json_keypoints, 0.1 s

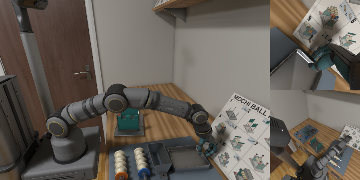R 647 -92 863, -25 2 -97, 96 -6 -26, 19, tips 13 23 105, 20 55 106, 6 55 105. Base. Camera 300 -601 1391, 10 93 -37, 99 -13 -5
{"arm": {"points": [677.2, -94.6, 979.4, 627.9, -90.9, 868.3, 665.5, -93.4, 858.4], "thumb": [13.0, 23.4, 104.8], "index": [20.3, 55.0, 105.5], "middle": [5.6, 55.0, 105.0]}, "base": [0.0, 0.0, 0.000]}

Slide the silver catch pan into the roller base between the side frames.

{"arm": {"points": [677.0, -94.6, 965.8, 627.8, -91.0, 854.7, 665.3, -93.5, 844.8], "thumb": [12.9, 23.0, 104.8], "index": [20.3, 55.3, 105.6], "middle": [5.7, 54.8, 105.0]}, "base": [0.0, -0.2, 0.000]}
